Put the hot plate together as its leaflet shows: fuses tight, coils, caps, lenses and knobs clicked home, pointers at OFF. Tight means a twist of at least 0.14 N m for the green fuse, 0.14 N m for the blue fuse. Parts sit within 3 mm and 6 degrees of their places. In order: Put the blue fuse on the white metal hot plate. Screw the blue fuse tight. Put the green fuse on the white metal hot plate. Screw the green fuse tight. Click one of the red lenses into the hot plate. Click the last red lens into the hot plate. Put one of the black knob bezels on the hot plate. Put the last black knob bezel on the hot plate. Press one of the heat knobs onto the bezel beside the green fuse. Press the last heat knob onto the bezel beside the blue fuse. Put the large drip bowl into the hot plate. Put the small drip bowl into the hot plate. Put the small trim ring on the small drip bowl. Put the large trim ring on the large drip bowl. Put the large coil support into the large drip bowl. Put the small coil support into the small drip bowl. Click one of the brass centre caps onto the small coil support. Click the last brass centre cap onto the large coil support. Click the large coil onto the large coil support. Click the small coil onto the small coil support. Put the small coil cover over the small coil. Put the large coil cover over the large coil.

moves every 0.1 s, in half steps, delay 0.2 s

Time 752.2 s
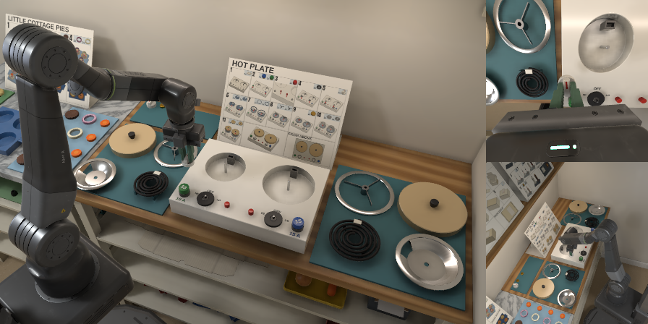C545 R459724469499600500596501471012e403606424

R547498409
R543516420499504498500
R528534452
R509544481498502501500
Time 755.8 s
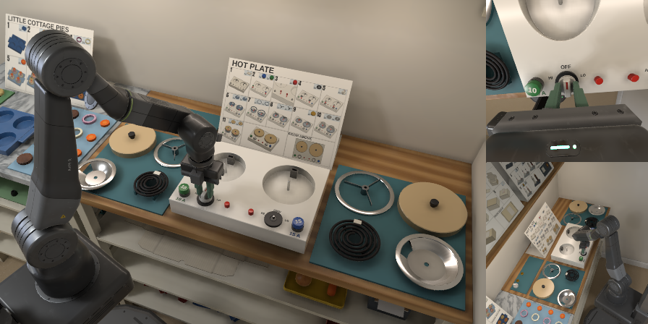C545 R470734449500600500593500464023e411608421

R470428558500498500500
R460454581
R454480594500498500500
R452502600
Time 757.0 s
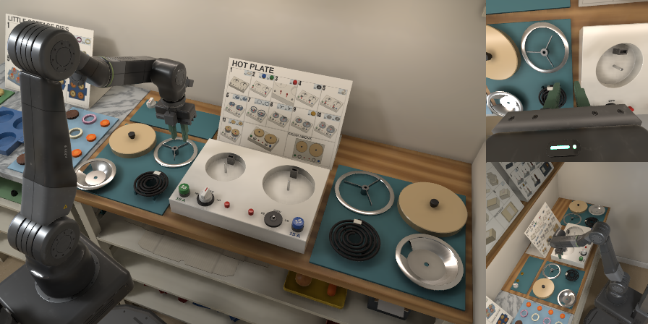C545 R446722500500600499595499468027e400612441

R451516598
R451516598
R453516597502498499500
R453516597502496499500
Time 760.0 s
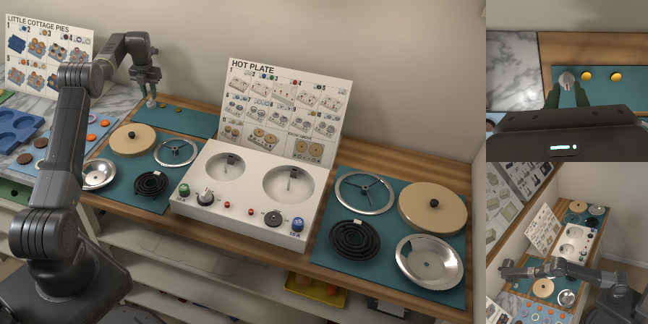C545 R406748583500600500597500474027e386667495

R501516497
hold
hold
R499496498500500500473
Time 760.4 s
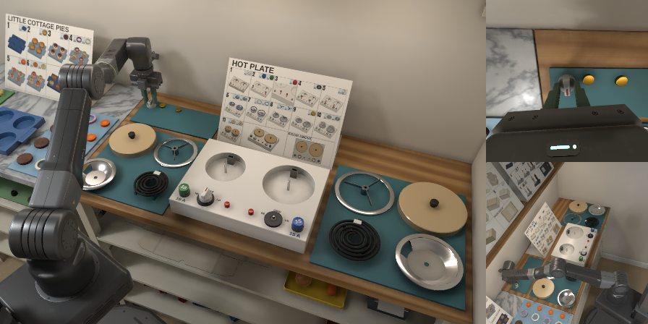C545 R406753583500600500597500475027e386669496

hold
hold
R500498496
hold
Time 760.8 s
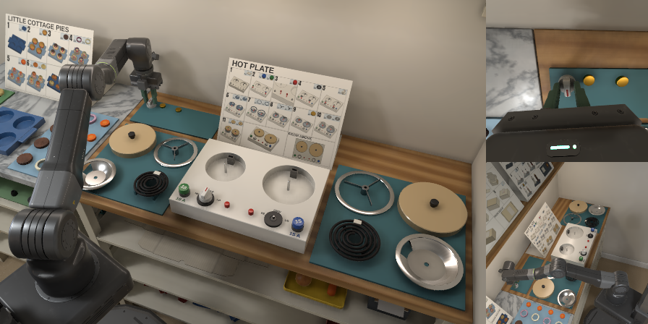C545 R406752583500600500597500475026e386670496

R501498497
hold
hold
hold
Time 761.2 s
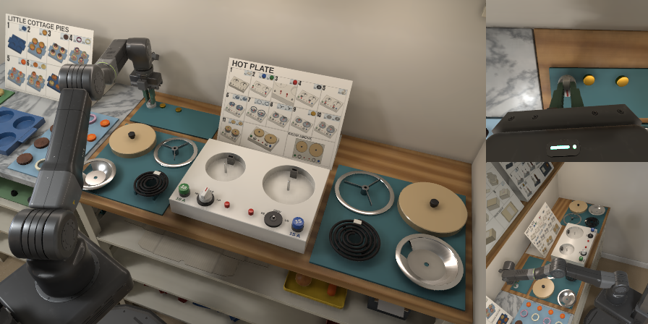C545 R406752583500600500597500475012e386670496

R501482497
R501464497
R501446497
R498442496
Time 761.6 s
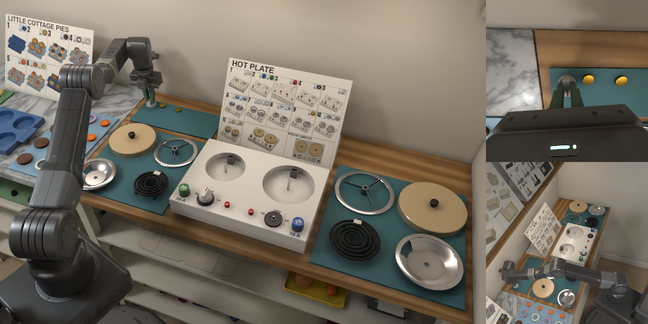C545 R407748583500600500597500475012e386668495

R498462496
hold
R501498497
hold
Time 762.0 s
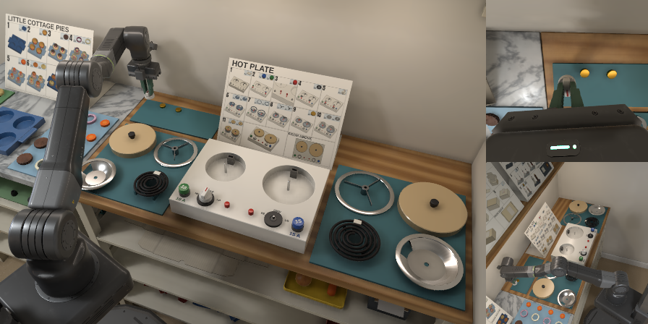C545 R406742583500600500597500475012e386666494

R503496492
R521492468500504500500
R544488439500510500500
R559484417500522500500
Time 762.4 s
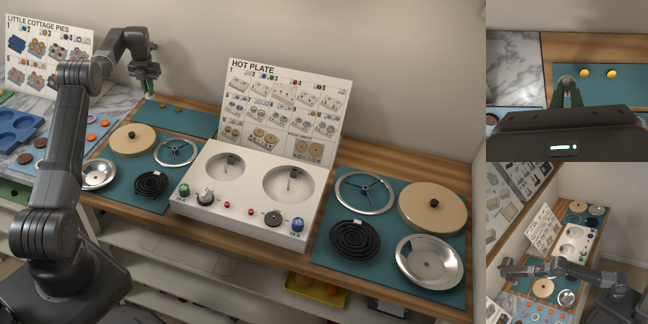C545 R409741579500600500596500473012e386662493

R564486409500534500500
R566486408500548500500
R568484407500558500500
R567484405500562500500
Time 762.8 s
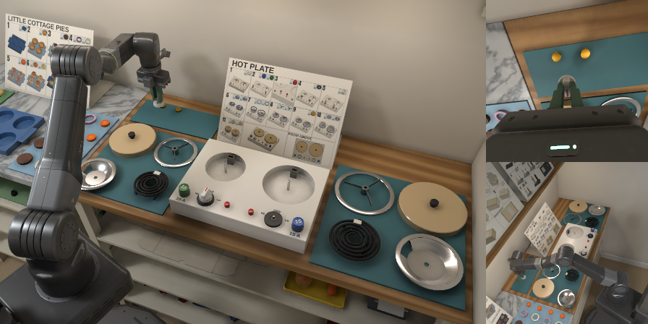C545 R423738561500600500585500447012e393645481

R567484405500564500500
R565484406498564501500
R565484406498564501500
R568486407500564500500
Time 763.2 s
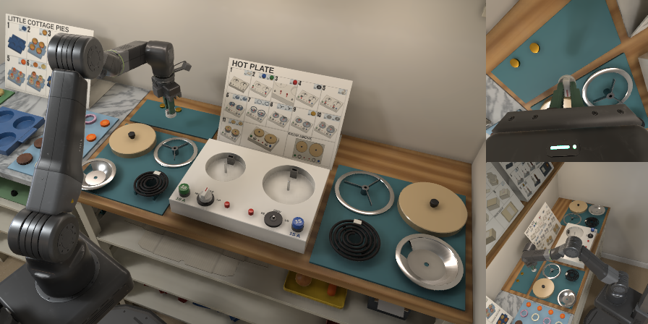C545 R437735541500600500551500414012e400632470

R568486407499564498500
R565486406497564499500
R565484406500562500500
R568484407500562500500
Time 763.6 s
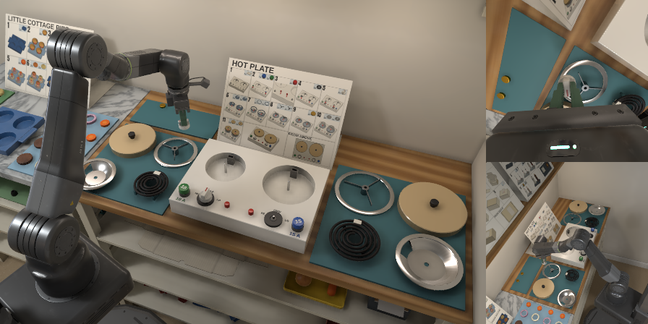C545 R452733521500600500505500400012e406625459

R566486408500564500500
R566486408500564500500
R566484408500564500500
R565486406497562499500
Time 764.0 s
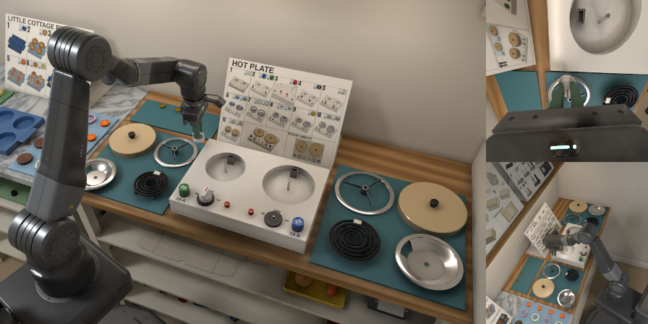C545 R464730504500600501465501407012e412619448

R565486406497562499500
R566486408500564500500
R566486408500564500500
R566486408499564498500
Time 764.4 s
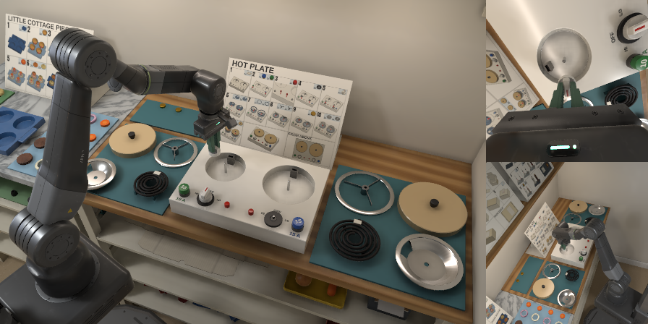C545 R481727482499600501422500438012e418616438

R566484408499562498500
R564484409500562500500
R564486409500564500500
R564486409497564499500
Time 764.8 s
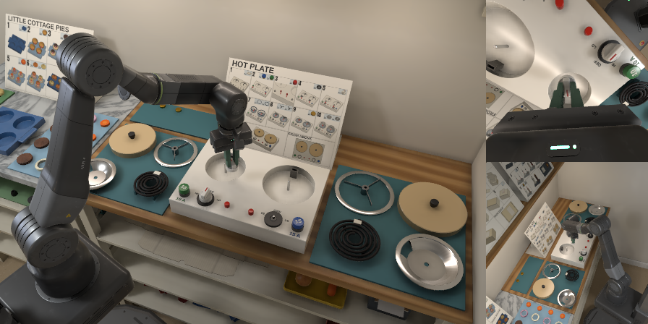C545 R495724463500600501402500480012e424615430

R564486409497562499500
R566486408500556500500
R564488409500548500500
R563500411499532498500
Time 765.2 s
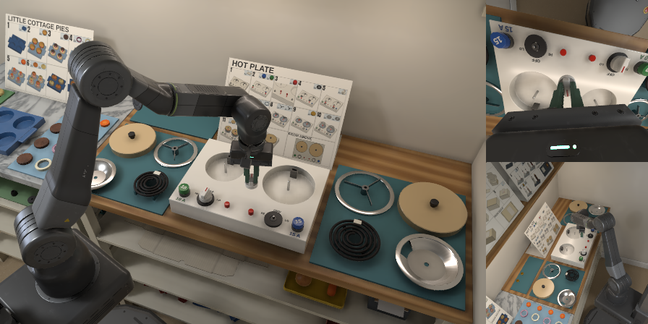C545 R507722446500600500402499520012e431616422

R555516419499518498500
R535536449
R511546480
R499532498
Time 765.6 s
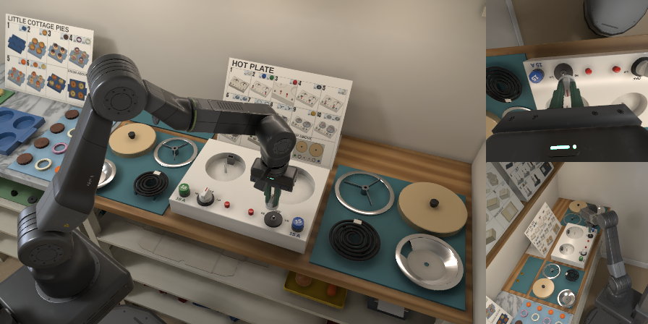C545 R519725429500600501407499536012e440620417

hold
R496498500500502500500
hold
R497498499500500500500
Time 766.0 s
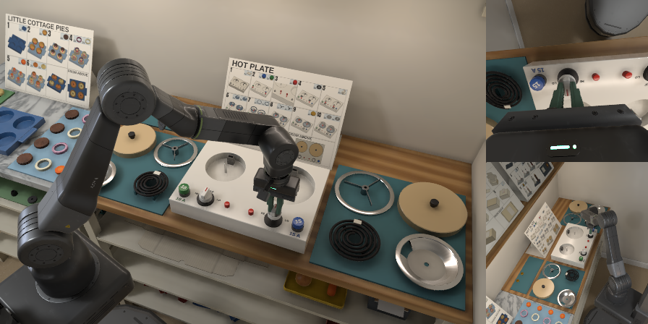C545 R519730429500600500407500536012e441622418

R498500501
R496506502
R494514502
R496518500
R496518500
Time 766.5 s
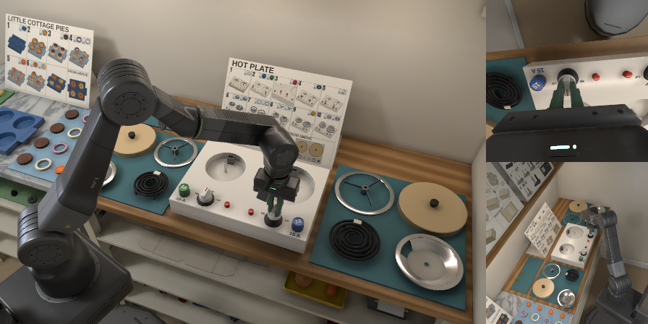C545 R519731429500600500407500536012e442622418

R497518499
R498516501
R496514500
hold
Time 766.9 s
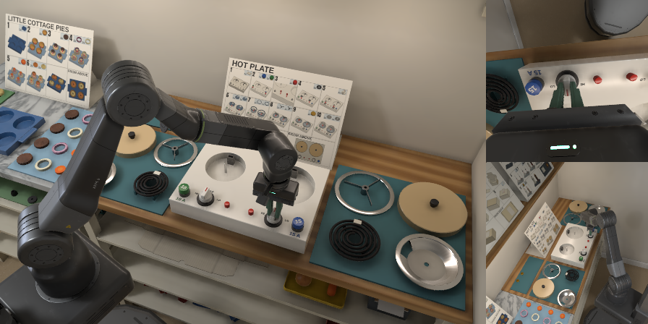C545 R519734430500600500407500536012e443623418

hold
hold
R497516499
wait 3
R496506500
R496498500
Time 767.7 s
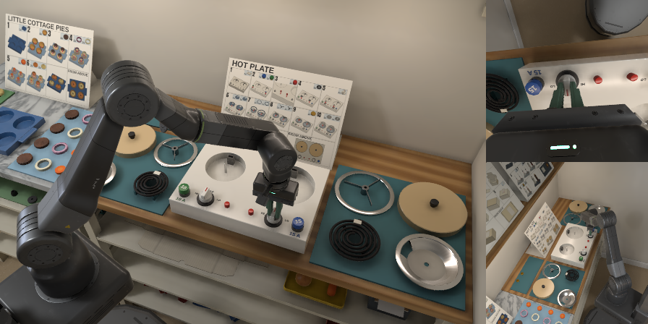C545 R519734430500600500407500536012e443623418

R496496500
hold
hold
hold
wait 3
